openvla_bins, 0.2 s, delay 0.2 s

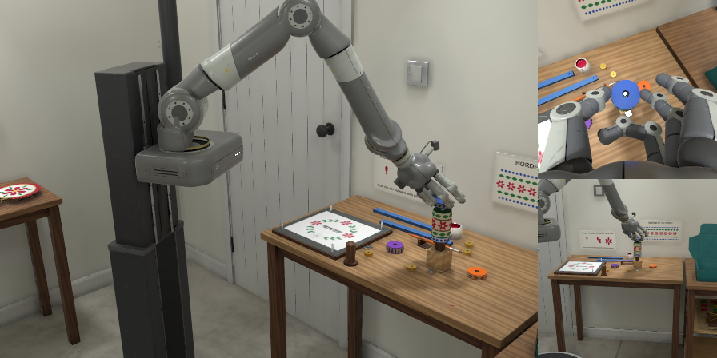R 499 56 1697, 69 62 39, 24 31 -92, 48, tips 0 -39 177, 30 55 178, 0 32 180, -30 -25 119. Base. Camera 853, -3 -94 -33

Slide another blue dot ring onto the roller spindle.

128 130 130 128 128 128 55 128 128 128 128 128 128 128 128 128 128 128 128 128 128 128
